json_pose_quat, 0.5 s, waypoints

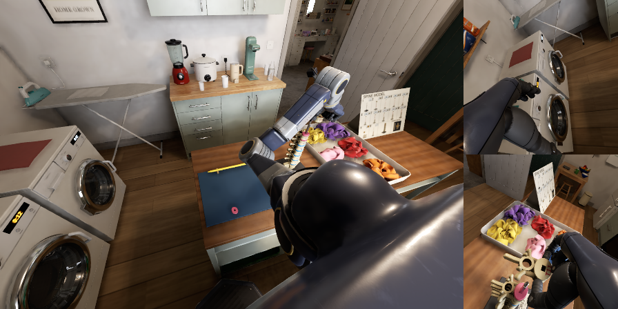R 295 -701 1179, 27 -10 -96, -34 -94 0, 21, tips 17 22 106, 17 70 107, 6 45 62, -10 43 56, -22 42 51. L 494 348 1274, 0 0 -100, -100 0 0, 96, tips 15 12 123, 21 -106 124, 4 -106 125, -13 -107 122, -28 -104 102. Base. Head -40 45. Camera 94 -53 1536, 54 -46 -70, -64 -76 0
{"right": {"position": [0.295, -0.701, 1.179], "rotation": [0.027, 0.974, -0.172, 0.145], "gripper": 0.021, "thumb": [0.017, 0.022, 0.106], "index": [0.017, 0.070, 0.107], "middle": [0.006, 0.045, 0.062], "ring": [-0.010, 0.043, 0.056], "little": [-0.022, 0.042, 0.051]}, "left": {"position": [0.494, 0.348, 1.274], "rotation": [0.001, 0.707, -0.707, 0.000], "gripper": 0.096, "thumb": [0.015, 0.012, 0.123], "index": [0.021, -0.106, 0.124], "middle": [0.004, -0.106, 0.125], "ring": [-0.013, -0.107, 0.122], "little": [-0.028, -0.104, 0.102]}, "base": [0.000, 0.000, 0.000], "head": [-0.700, 0.779]}

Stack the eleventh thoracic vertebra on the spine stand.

{"right": {"position": [0.315, -0.685, 1.171], "rotation": [0.034, 0.968, -0.182, 0.167], "gripper": 0.005, "thumb": [0.018, 0.030, 0.104], "index": [0.018, 0.063, 0.105], "little": [-0.021, 0.041, 0.052]}, "left": {"position": [0.494, 0.348, 1.273]}, "head": [-0.699, 0.779]}
